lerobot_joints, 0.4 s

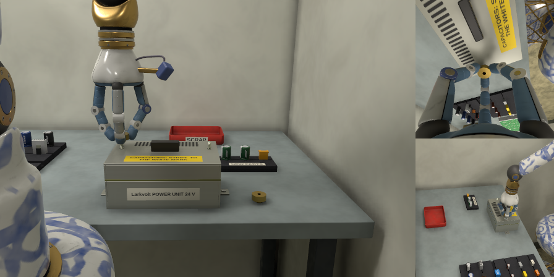R joints -25 10 -22 124 5 47 -145, 410 32 110, 0 0 -100, -82 57 0, 19, tips 0 -18 147, 14 9 146, -15 9 147. Torso joints 468. Base. Camera -151 -278 274, 93 25 -26, 26 -97 2
{"j1.pos": -25.4, "j2.pos": 9.8, "j3.pos": -21.8, "j4.pos": 123.7, "j5.pos": 4.7, "j6.pos": 47.3, "j7.pos": -144.7, "grip.pos": 13, "thumb_x.pos": 0.0, "thumb_y.pos": -18.0, "thumb_z.pos": 146.6, "index_x.pos": 14.2, "index_y.pos": 9.1, "index_z.pos": 146.2, "middle_x.pos": -14.7, "middle_y.pos": 9.1, "middle_z.pos": 146.6, "t1.pos": 467.9, "forward.pos": 0.0, "left.pos": 0.0, "turn_left.pos": 0.0}

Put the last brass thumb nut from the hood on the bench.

{"j1.pos": -31.7, "j2.pos": 4.8, "j3.pos": -22.5, "j4.pos": 127.3, "j5.pos": 1.8, "j6.pos": 48.2, "j7.pos": -103.9, "grip.pos": 3, "thumb_x.pos": 0.0, "thumb_y.pos": -6.2, "thumb_z.pos": 141.6, "index_x.pos": 4.1, "index_y.pos": -2.2, "index_z.pos": 139.7, "middle_x.pos": -4.8, "middle_y.pos": -0.7, "middle_z.pos": 140.0, "t1.pos": 467.9, "forward.pos": -0.1, "left.pos": 0.0, "turn_left.pos": 0.0}
